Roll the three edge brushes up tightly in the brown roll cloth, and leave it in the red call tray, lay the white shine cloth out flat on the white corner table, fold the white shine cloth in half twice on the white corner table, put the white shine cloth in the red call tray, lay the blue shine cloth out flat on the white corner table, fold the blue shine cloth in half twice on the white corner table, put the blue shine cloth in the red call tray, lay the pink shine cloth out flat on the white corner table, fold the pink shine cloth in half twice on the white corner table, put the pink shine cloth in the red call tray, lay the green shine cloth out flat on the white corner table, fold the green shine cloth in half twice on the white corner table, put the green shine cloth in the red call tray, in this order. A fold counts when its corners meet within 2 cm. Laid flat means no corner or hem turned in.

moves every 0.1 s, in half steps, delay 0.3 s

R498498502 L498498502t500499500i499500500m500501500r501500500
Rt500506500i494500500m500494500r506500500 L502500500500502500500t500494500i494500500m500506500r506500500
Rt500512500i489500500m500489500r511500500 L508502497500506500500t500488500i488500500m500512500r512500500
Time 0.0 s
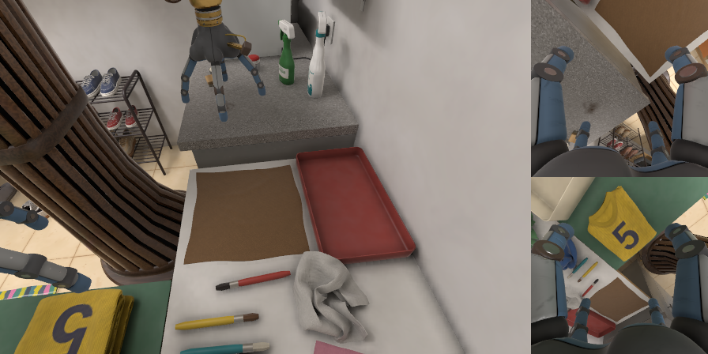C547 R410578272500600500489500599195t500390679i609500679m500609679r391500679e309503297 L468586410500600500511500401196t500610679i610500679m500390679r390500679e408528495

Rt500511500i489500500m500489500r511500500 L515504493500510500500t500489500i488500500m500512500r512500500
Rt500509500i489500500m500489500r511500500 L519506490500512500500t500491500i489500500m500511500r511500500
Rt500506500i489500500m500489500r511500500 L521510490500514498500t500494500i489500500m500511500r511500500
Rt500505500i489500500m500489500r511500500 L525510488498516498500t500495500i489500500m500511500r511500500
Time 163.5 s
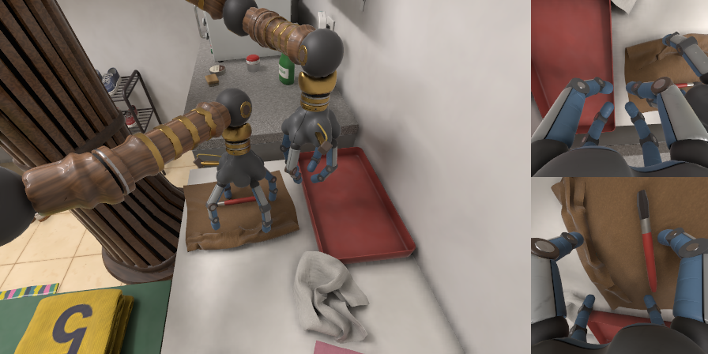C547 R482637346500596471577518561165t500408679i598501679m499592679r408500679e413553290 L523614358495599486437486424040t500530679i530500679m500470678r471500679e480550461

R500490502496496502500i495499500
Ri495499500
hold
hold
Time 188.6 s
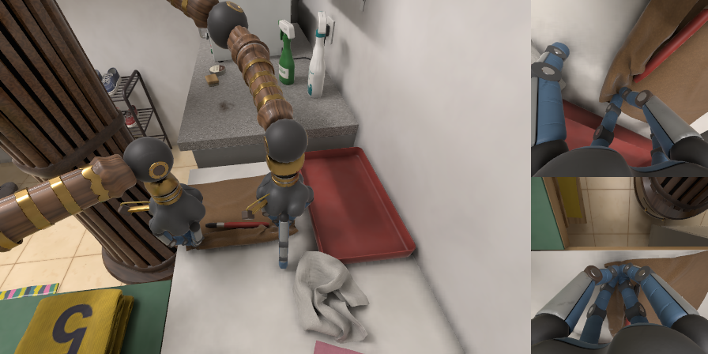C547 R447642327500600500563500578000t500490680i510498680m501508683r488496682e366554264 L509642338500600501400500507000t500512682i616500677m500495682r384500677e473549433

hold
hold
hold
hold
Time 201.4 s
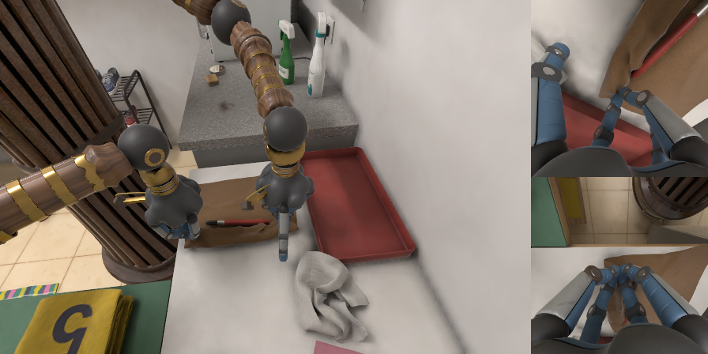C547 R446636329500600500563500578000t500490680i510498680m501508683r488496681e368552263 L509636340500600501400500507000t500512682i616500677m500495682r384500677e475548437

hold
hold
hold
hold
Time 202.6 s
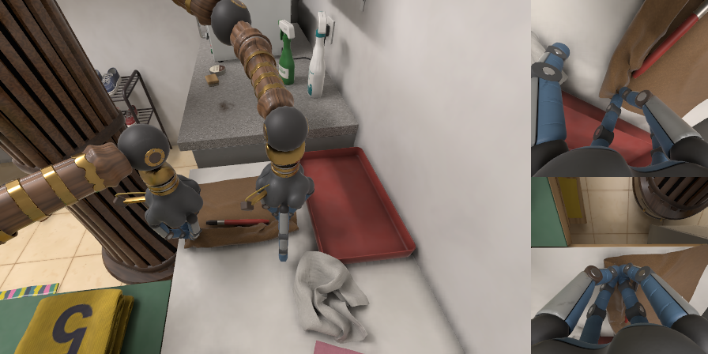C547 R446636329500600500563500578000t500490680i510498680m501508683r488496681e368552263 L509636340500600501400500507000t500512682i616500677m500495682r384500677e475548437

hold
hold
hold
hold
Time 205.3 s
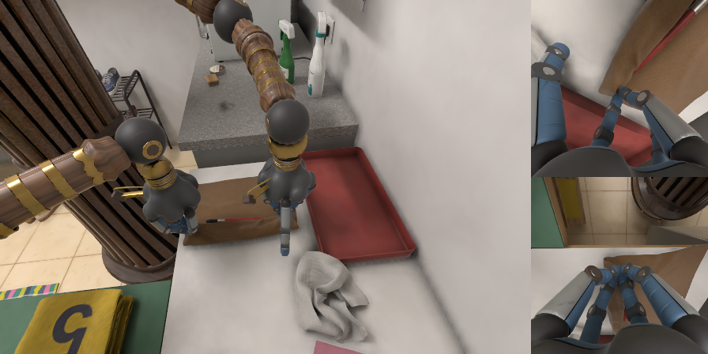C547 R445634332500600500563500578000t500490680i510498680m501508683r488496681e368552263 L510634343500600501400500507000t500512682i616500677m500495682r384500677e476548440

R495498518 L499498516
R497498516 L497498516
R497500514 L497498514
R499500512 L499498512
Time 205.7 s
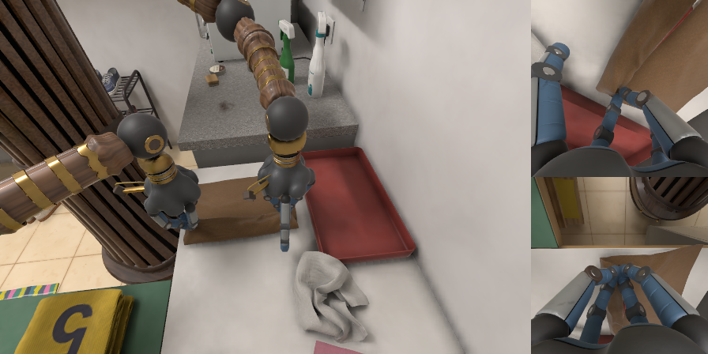C547 R444634336500600500563500578000t500490680i510498680m501508683r488496681e370553264 L510634346500600501400500507000t500512682i616500677m500495682r384500677e477548444

R499498510 L499498510
hold
hold
hold
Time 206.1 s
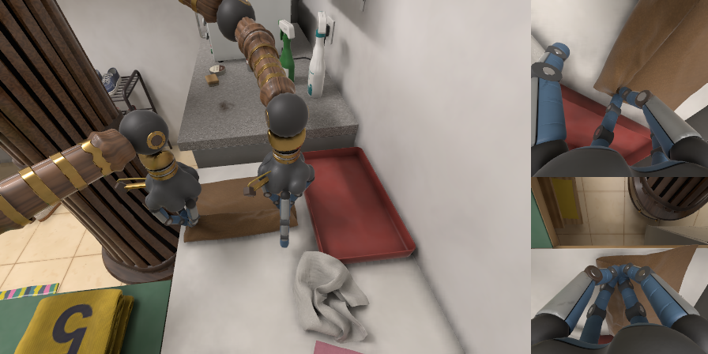C547 R444634338500600500563500578000t500490680i510498680m501508683r488496681e371554265 L510634348500600501400500507000t500512682i616500677m500495682r384500677e478548446

hold
hold
hold
hold
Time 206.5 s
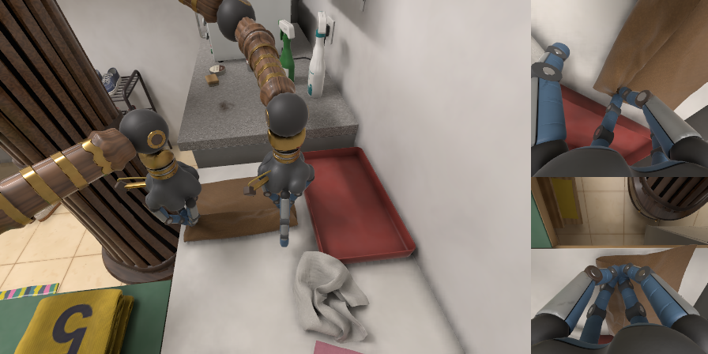C547 R444634338500600500563500578000t500490680i510498680m501508683r488496681e371554265 L510634348500600501400500507000t500512682i616500677m500495682r384500677e478548446

hold
hold
hold
hold
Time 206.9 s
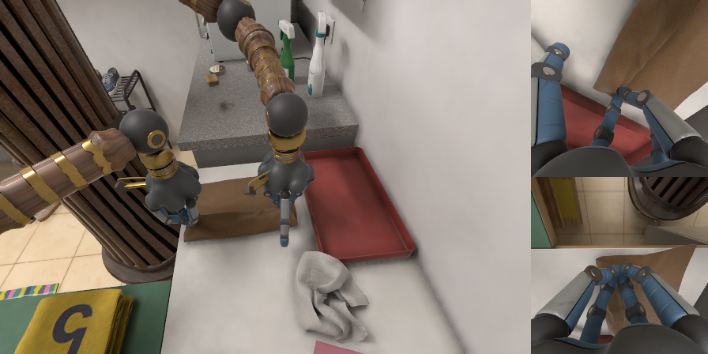C547 R444634338500600500563500578000t500490680i510498680m501508683r488496681e371554265 L510634348500600501400500507000t500512682i616500677m500495682r384500677e478548446

hold
hold
hold
hold
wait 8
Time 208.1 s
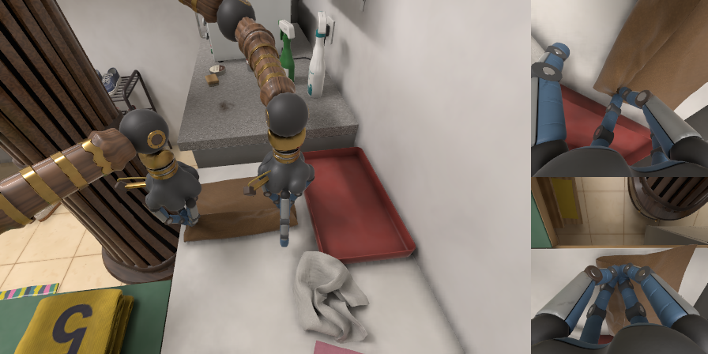C547 R444634338500600500563500578000t500490680i510498680m501508683r488496681e371554265 L510634348500600501400500507000t500512682i616500677m500495682r384500677e478548446

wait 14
R498500506 L498498506
R497500510 L497500510
R497500512 L497500512
R497500514 L497500514
R497500514 L497500516
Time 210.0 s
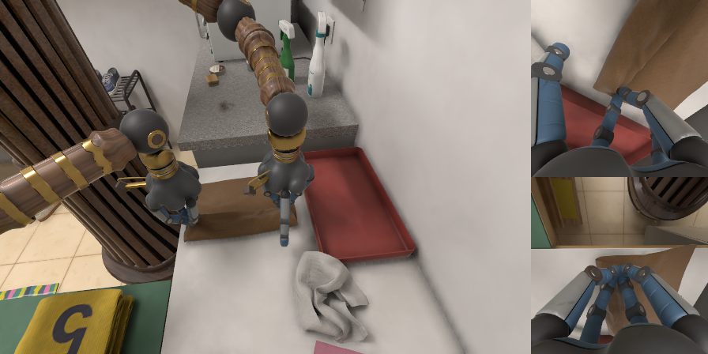C547 R444635339500600500563500578000t500490680i510498680m501508683r488496681e371555265 L510635349500600501400500507000t500512682i616500677m500495682r384500677e478549447

R497502514 L497502516
R497502512 L499502514
R497502510 L499502510
R499504508 L499502508
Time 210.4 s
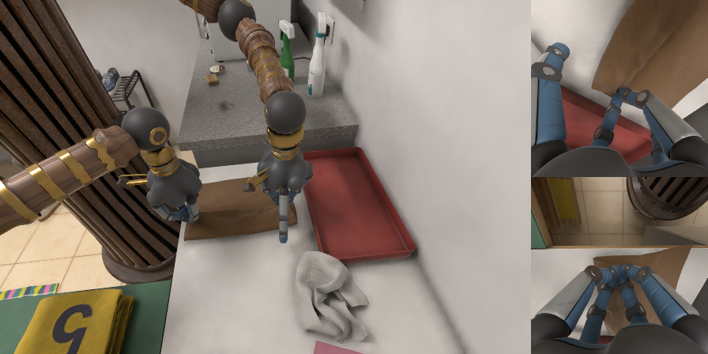C547 R444635342500600500563500578000t500490680i510498680m501508683r488496681e372556266 L509635352500600501400500507000t500512682i616500677m500495682r384500677e478550450

R498506506 L498504506
R498508506 L498506506
R498510506 L498510506
R498512504 L498512504
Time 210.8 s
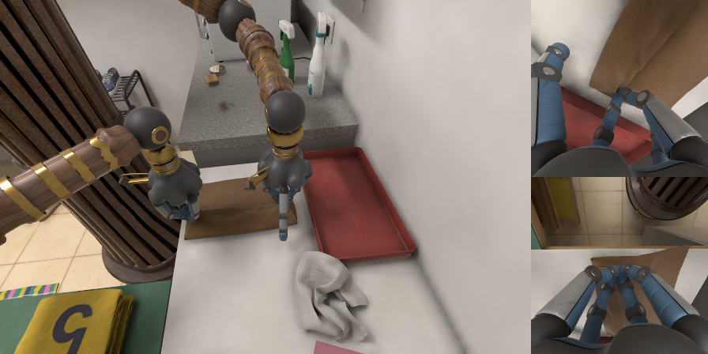C547 R444636343500600500563500578000t500490680i510498680m501508683r488496681e373557267 L509636353500600501400500507000t500512682i616500677m500495682r384500677e478551451

R498512504 L498510504
R498510504 L498510504
R498510504 L498510504
R498508502 L498508504
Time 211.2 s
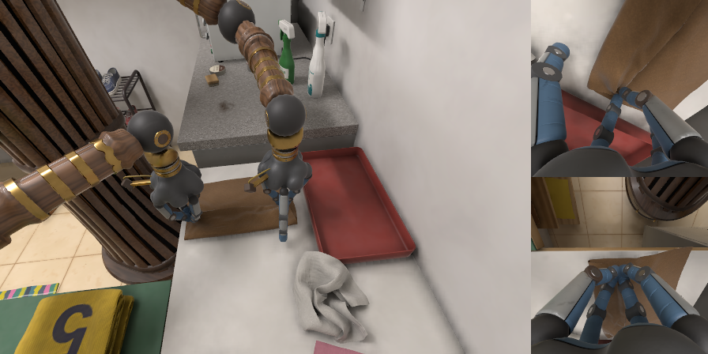C547 R444639343500600500563500578000t500490680i510498680m501508683r488496681e373558268 L509639353500600501400500507000t500512682i616500677m500495682r384500677e477552451

R498504502 L498504504
hold
hold
hold
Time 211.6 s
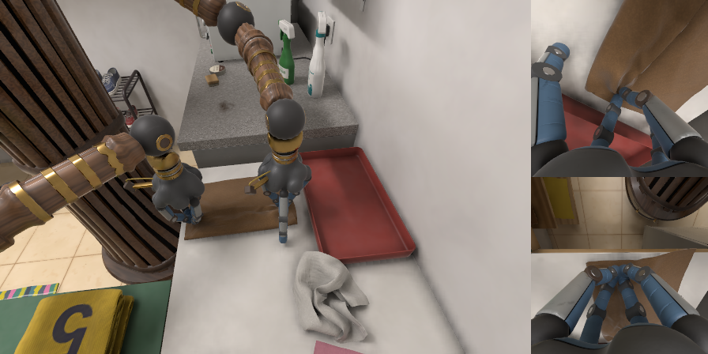C547 R444641344500600500563500578000t500490680i510498680m501508683r488496681e373559268 L509641354500600501400500507000t500512682i616500677m500495682r384500677e476553451

R500500502
hold
hold
hold
hold
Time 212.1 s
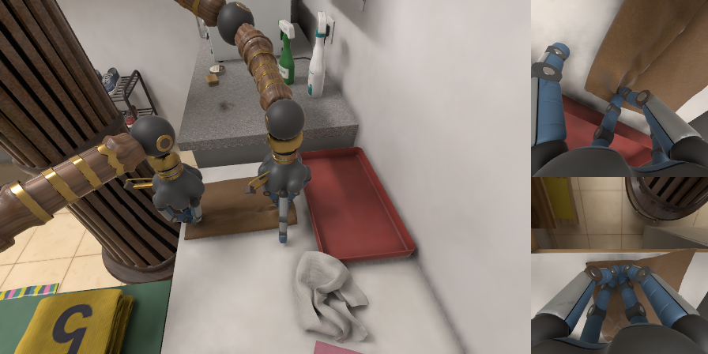C547 R444641344500600500563500578000t500490680i510498680m501508683r488496681e373559269 L509641354500600501400500507000t500512682i616500677m500495682r384500677e476553451

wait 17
R498498500 L500498500
R498498498 L500498498
R498500496 L500498496
R500500494 L500498494e501492486
R499500492 L500498494e501490488
R499498492 L500498494
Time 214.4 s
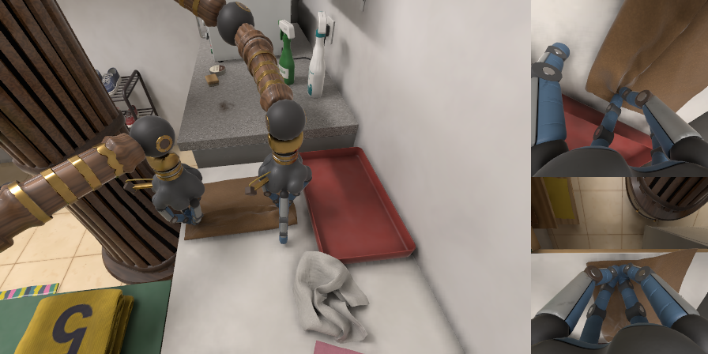C547 R444641343500600500563500578000t500490680i510498680m501508683r488496681e372559268 L509641353500600501400500507000t500512682i616500677m500495682r384500677e476553450

R499498492 L497498492498502500500
R499500490 L497498492
R499500492 L499498492
R499498492 L499498492
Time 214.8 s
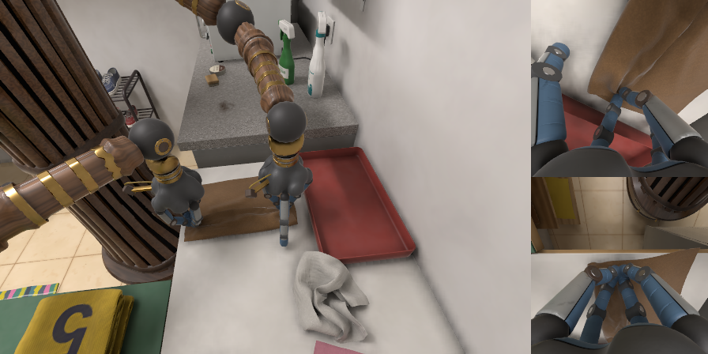C547 R444641341500600500563500578000t500490680i510498680m501508683r488496681e371558267 L510641351500600501400500507000t500512682i616500677m500495682r384500677e477551448

R499500492 L500498494
R500500494 L500498496
L500498498
R498498498 L500498498
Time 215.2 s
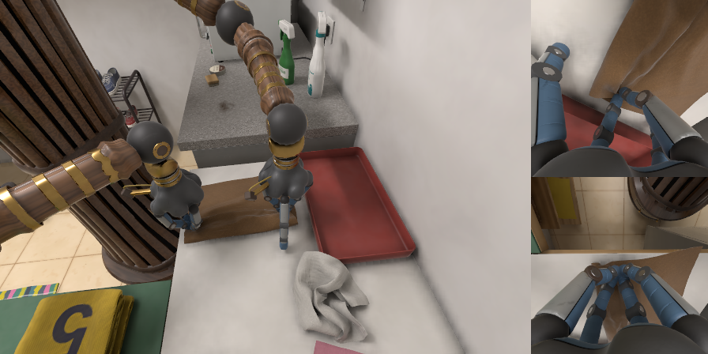C547 R444642338500600500563500578000t500490680i510498680m501508683r488496681e370557267 L510641349500600500400500508000t500512682i616500677m500495682r384500677e476551446

hold
hold
hold
hold
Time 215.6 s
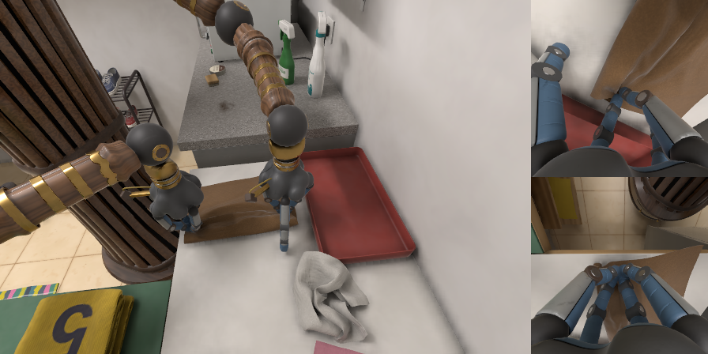C547 R444641337500600500563500578000t500490680i510498680m501508683r488496681e369557266 L510641348500600500400500508000t500512682i616500677m500495682r384500677e476551445

hold
hold
hold
hold
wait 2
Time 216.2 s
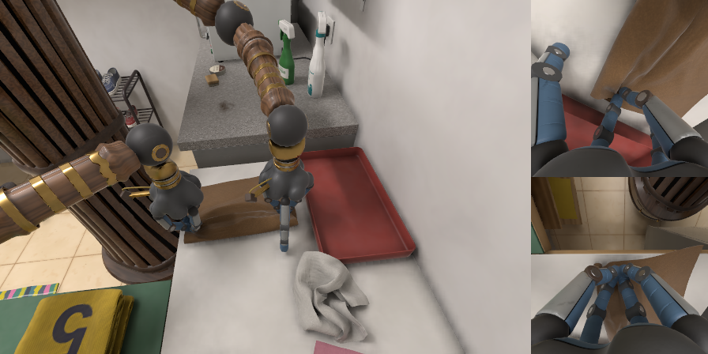C547 R444641337500600500563500578000t500490680i510498680m501508683r488496681e369557266 L510641348500600500400500508000t500512682i616500677m500495682r384500677e476551445

hold
hold
hold
hold
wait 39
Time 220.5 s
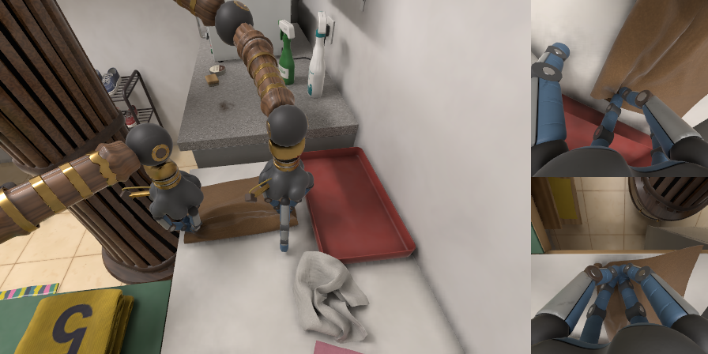C547 R444641337500600500563500578000t500490680i510498680m501508683r488496681e369557266 L510641348500600500400500508000t500512682i616500677m500495682r384500677e476551445

hold
hold
hold
hold
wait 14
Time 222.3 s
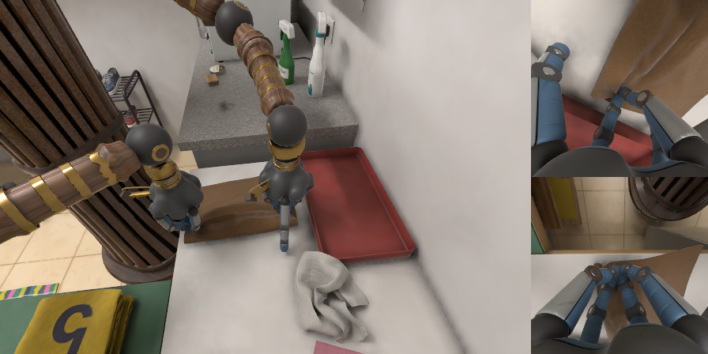C547 R444641337500600500563500578000t500490680i510498680m501508683r488496681e369557266 L510641348500600500400500508000t500512682i616500677m500495682r384500677e476551445

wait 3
R500500500 L498498500
R500498498 L500498498
R500498496 L500498496
R500498494 L500500496
R499498492 L500500494
R499498492 L500498494
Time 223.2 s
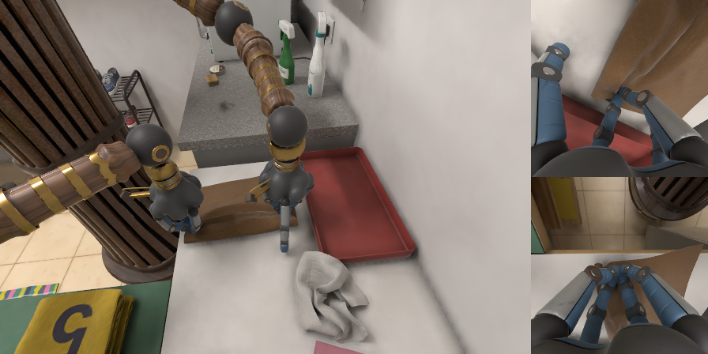C547 R444641337500600500563500578000t500490680i510498680m501508683r488496681e369556266 L510641347500600500400500508000t500512682i616500677m500495682r384500677e476551444

R499498492 L500498494
R500498494 L502498494
R500498494 L502498494
R500498494 L500498496
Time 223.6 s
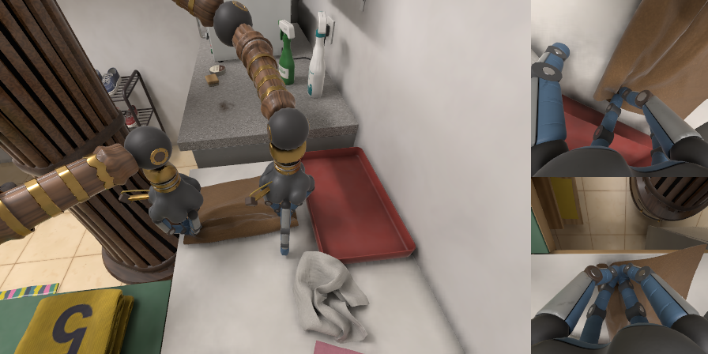C547 R444641334500600500563500578000t500490680i510498680m501508683r488496681e368556265 L510641345500600500400500508000t500512682i616500677m500495682r384500677e475550442

R500498496 L500498498
R500498498 L500498498
hold
hold
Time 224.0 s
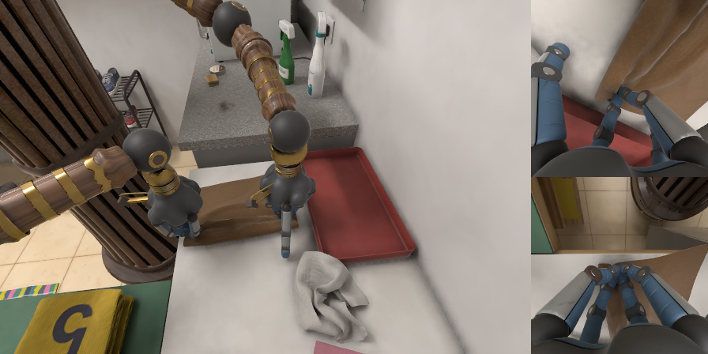C547 R444641333500600500563500578000t500490680i510498680m501508683r488496681e368555265 L511641344500600500400500508000t500512682i616500677m500495682r384500677e475550440

R498498502
hold
hold
hold
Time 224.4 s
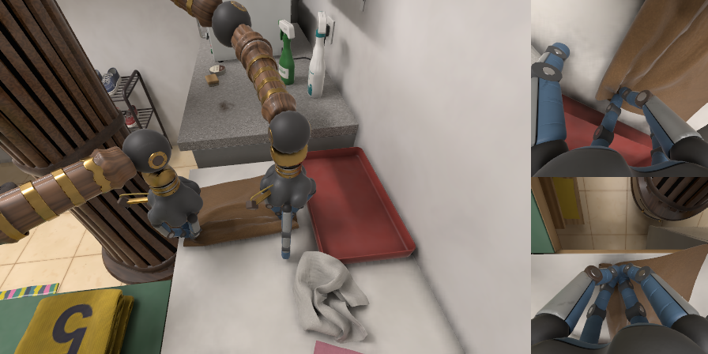C547 R445641333500600500563500578000t500490680i510498680m501508683r488496681e367555264 L511641343500600500400500508000t500512682i616500677m500495682r384500677e475550440

hold
hold
hold
hold
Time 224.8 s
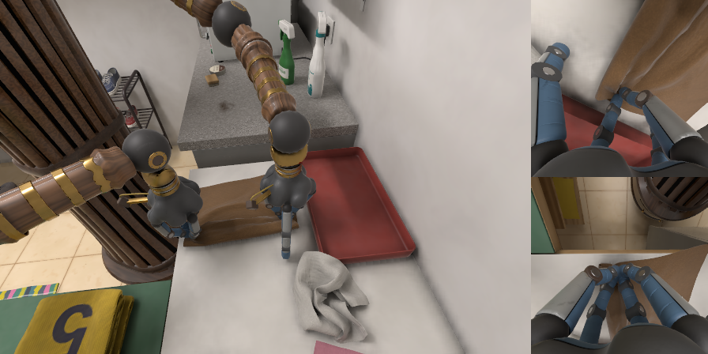C547 R444641333500600500563500578000t500490680i510498680m501508683r488496681e367555264 L511641343500600500400500508000t500512682i616500677m500495682r384500677e475550440

hold
R498498502
hold
hold
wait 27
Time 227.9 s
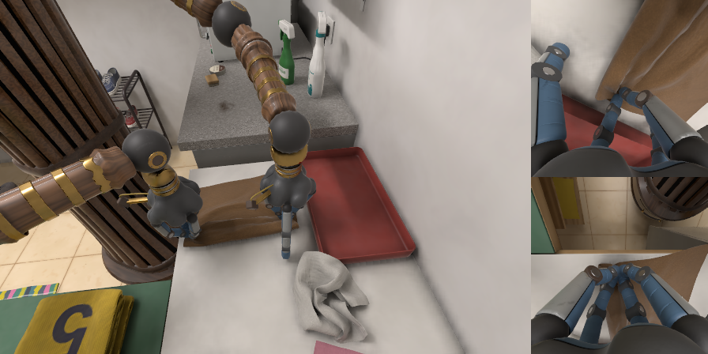C547 R444641333500600500563500578000t500490680i510499680m501508683r488496681e367555264 L511641343500600500400500508000t500512682i616500677m500495682r384500677e475550440

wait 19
R498498500 L500498500
R500498498 L500498498
R500498496 L500496496
R500498494 L498496494
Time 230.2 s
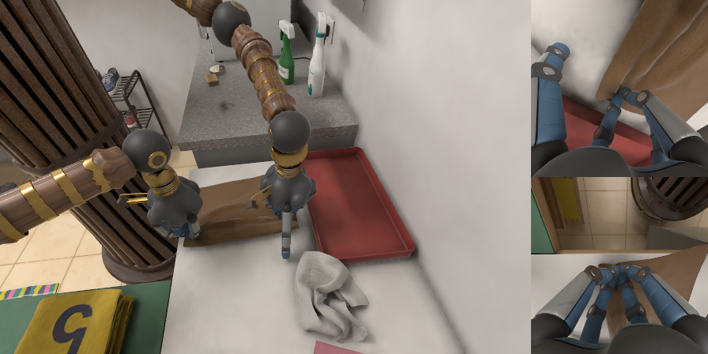C547 R444641333500600500563500578000t500490680i510499680m501508683r488496681e367555264 L511641343500600500400500508000t500512682i616500677m500495682r384500677e475550439

R500498494 L498498494
R500498494 L500498496
R500498496 L500498496
R500498498 L500498498
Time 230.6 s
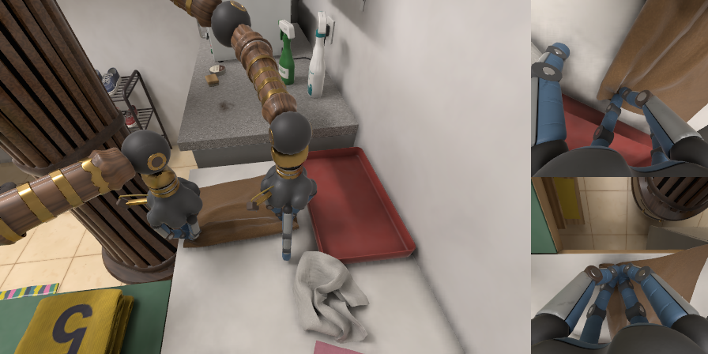C547 R445641331500600500563500578000t500490680i510499680m501508683r488496681e367554264 L511641342500600500400500508000t500512682i616500677m500495682r384500677e475549438

hold
R498498500
hold
hold
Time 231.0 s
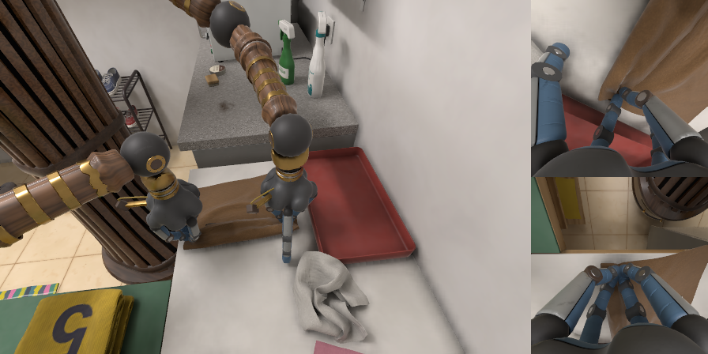C547 R445641330500600500563500578000t500490680i510499680m501508683r488496681e366554264 L511641341500600500400500508000t500512682i616500677m500495682r384500677e474549436

hold
L498498502
hold
hold
Rr535504475
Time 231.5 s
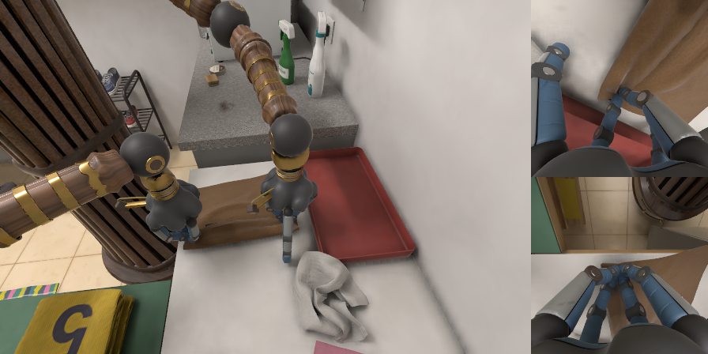C547 R445641330500600500563500578000t500490680i510499680m501508683r488496681e366554263 L511641341500600500400500508000t500512682i616500677m500495682r384500677e474549436

Rt500517488i475501482m499471482r528504480 Lt500478485i505500498m500527482r494500497
Rt500501495i494501492m499494495r507504492 Lt500494492i516500491m500503496r483500491
Rt500487500i513502499m499513496r491504496 Lt500507496i523500487m500485499r479500488
Rt500488499i514502499m499518496r486504499 Lt500511498i519500488m501481500r481500488
Rt500487501m499523498r486504499 Lt500512499i515500489m501476499r487500490
Rt500495500m500514499r491501501 Lt500506501m500489499r491500492
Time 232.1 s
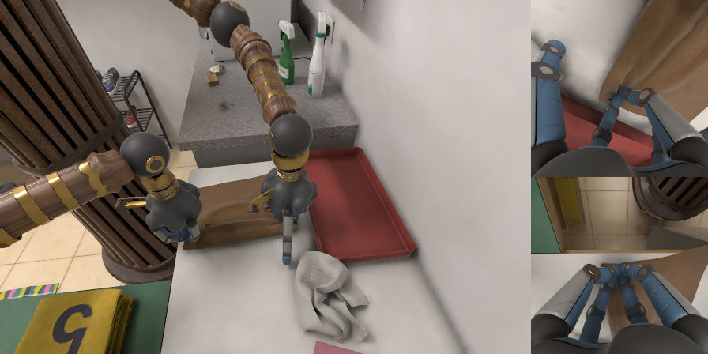C547 R445641330500600500563500578002t500487677i513498678m500509682r486497679e366554263 L511641341500600500400500508000t500514679i630500670m500493680r370500670e474549436

Rm500504500r498500501 Lt500501500i505500496m500498499
Rm500499500r498500501 Lt500499501i505500496
Rt500503499i496500498m500495498r504500498 Lt500499500i505500496r492500493
Rt500506497i491500496m500491496r508500495 Lt500499500
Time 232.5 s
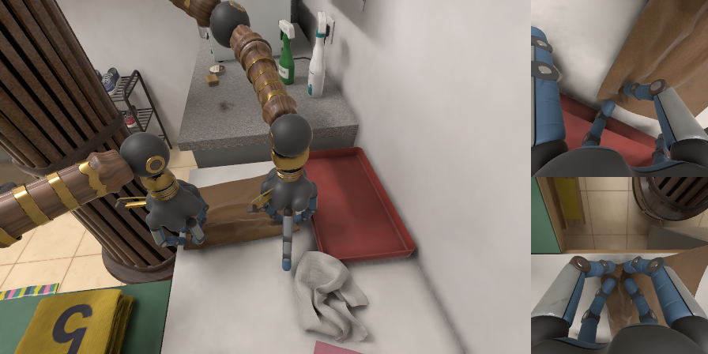C547 R445641330500600500563500578033t500475679i524500678m500528678r473500679e366554263 L511641341500600500400500508030t500524679i642500662m500475679r360500663e474549436

Rt500506497i490500496m500491496r509500496 Li502500498r495500496
Ri494500497
Rt500495503i507500504m500505504r495500504
Ri509500504
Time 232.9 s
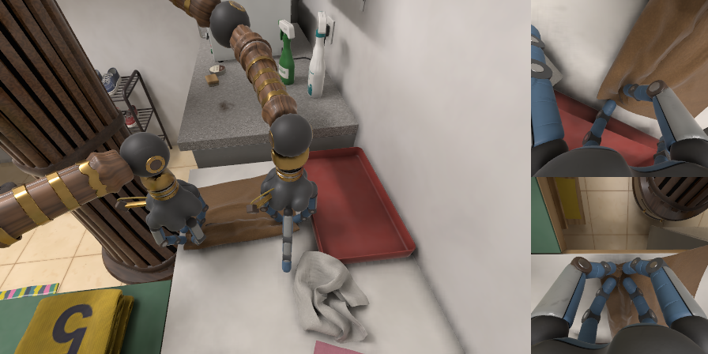C547 R445641330500600500563500578020t500480676i518500675m500520675r480500675e366554263 L511641341500600500400500508026t500523679i646500658m500477679r354500657e474549436

Rm500506503
hold
Rm500501500
hold
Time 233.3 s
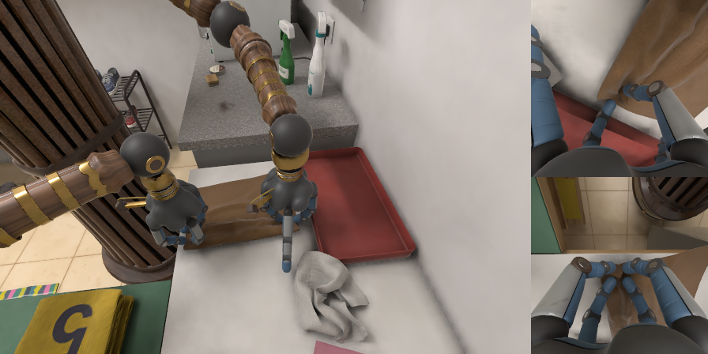C547 R445641330500600500563500578028t500476679i524500678m500524679r476500679e366554263 L511641341500600500400500508026t500523679i646500658m500477679r354500658e474549436

hold
R500494502t500496500i504500500m500504500r496500500 L498494502
R500490502t500490500i510500500m500510500r490500500 L498490502
R498486502t500485500i515500500m500515500r485500500 L498486504
R498484504t500483500i518500501m500518501r482500500 L500484504
R500482504t500483500i519500501m500519501r482500500 L500482502
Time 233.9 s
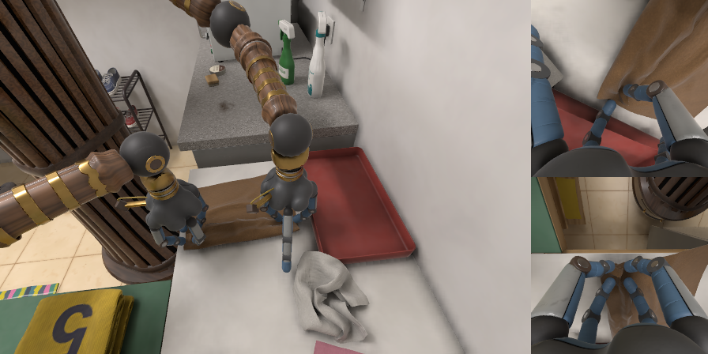C547 R445640330500600500563500578037t500471679i528500678m500528678r472500679e366554263 L511640340500600500400500508026t500523679i646500658m500477679r354500658e475549437

R500482502t500483500i519500500m500519500r481500500 L498482502
R498484502t500482500i519500500m500519500r481500500 L498482502e506486494
R498484502t500482500i519500500m500518500r481500500 L500480502
R502484502t500482500i518500500m500518500r481500500 L502476506500498500500
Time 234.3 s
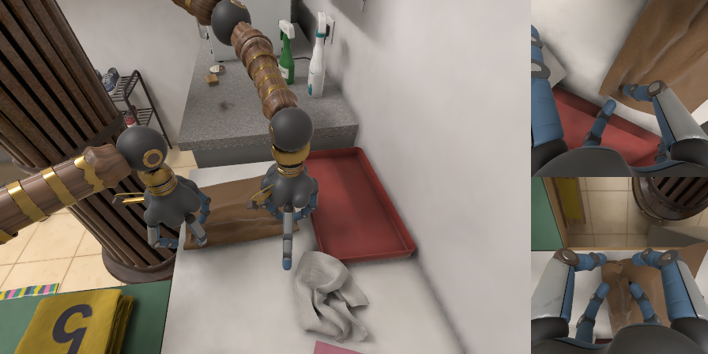C547 R445637330500600500563500578080t500450679i550500679m500550679r451500679e367552263 L511637341500600500400500508026t500523679i646500658m500477679r354500658e475548437

R504486502t500483500i518500500m500518500r481500500 L503474510500494500500
R508486499500498500500t500483500i518500500m500519500r482500500 L505472514500492500500
R512486499t500483500i519500500m500519500r482500500e514490497 L509472517500490500500
R514488497t500486499i515500499m500515499r486500499e516488497 L514470521500486500500
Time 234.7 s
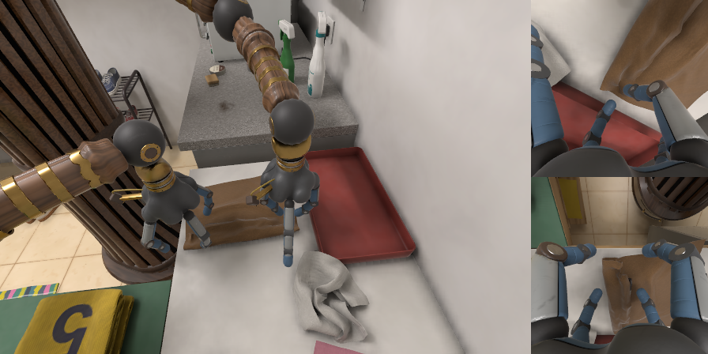C547 R445634330500600500563500578125t500427679i572500679m500572679r428500679e367551262 L512632341500600500400500505026t500523679i646500658m500477679r354500658e477546439

R516488497 L512466525500482500500
R518486497500498500500r496500500 L514464529500480500500
R520486496t500499500r498500500 L516464529500482500500
R520488496 L517466531500480502500
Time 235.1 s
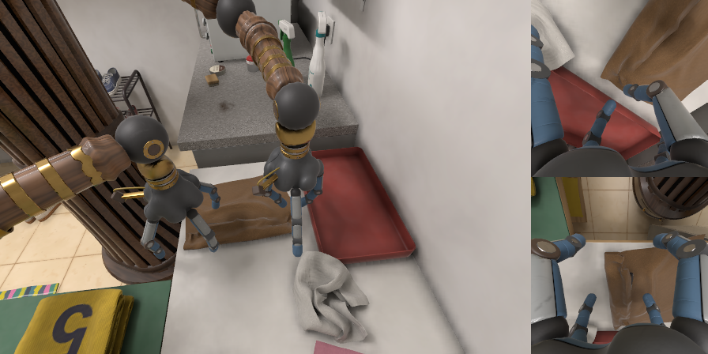C547 R449631329500600500562500578162t500409679i591500679m500591679r410500679e370549262 L515626345501600500400501495026t500523679i646500658m500477679r354500658e479544444

R520488496500498500500 L516466529500480502500
R520490496 L516468529500480500500e511486513
R518490497 L514470527500482500500
R516490497500498498500 L512474525502484500500
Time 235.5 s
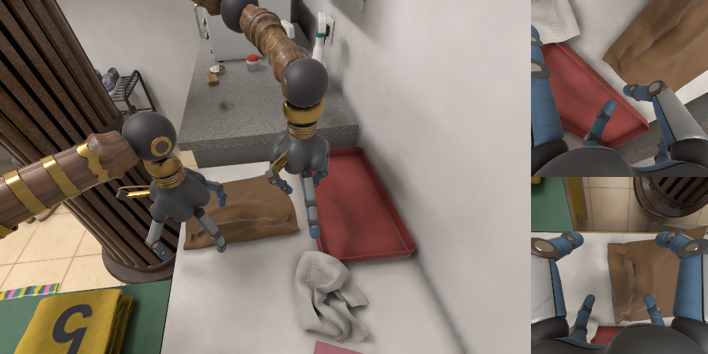C547 R453629327500600501561500579165t500408679i592500679m500592679r408500679e373547262 L519619351500600500402500480026t500523679i646500658m500477679r354500658e481543449

R514492497 L510478521500486500500
R510494499 L507482515500490500500
R506496502 L505486514500492500500
R502496502
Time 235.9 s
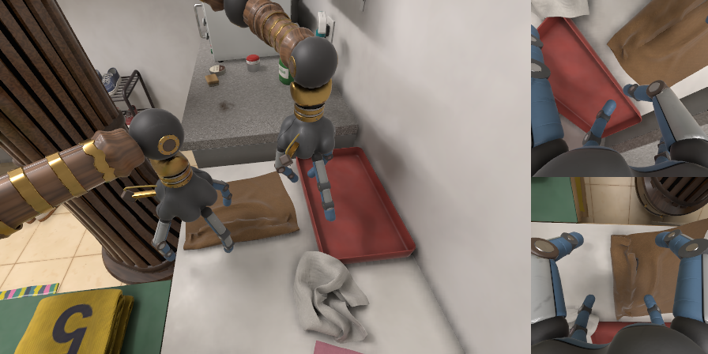C547 R457627326500600501560499580165t500408679i592500679m500592679r408500679e376546262 L522613356500600500405500467026t500523679i646500658m500477679r354500658e483541454

hold
L498498502
hold
R500500502
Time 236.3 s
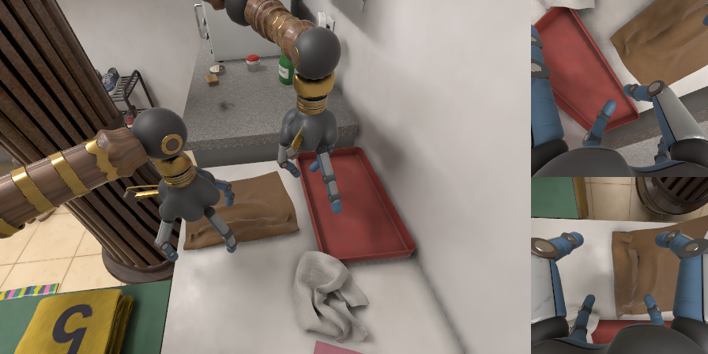C547 R458626326500600501560499580165t500408679i592500679m500592679r408500679e376546262 L523611358500600500407500464026t500523679i646500658m500477679r354500658e483541455

R506500506498498500500
R515502511494494498500
R521504514492490499500
R528506518492488499500
R532506520490488497500
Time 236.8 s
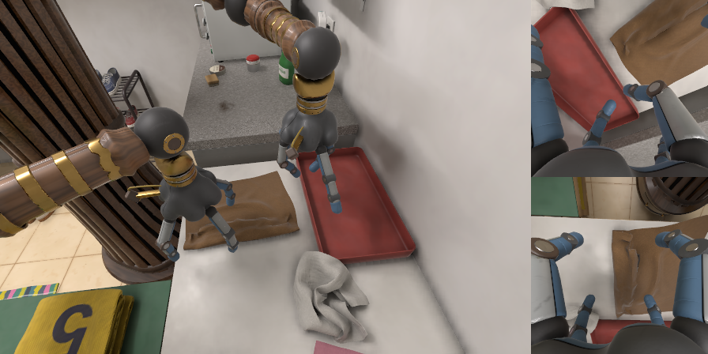C547 R460627327501600499558501581165t500408679i592500679m500592679r408500679e379546263 L523611357500600500407500464026t500523679i646500658m500477679r354500658e483541455

R534508521490488497500
R532508522490488497500
R532508520490488497500
R530510518490488497500
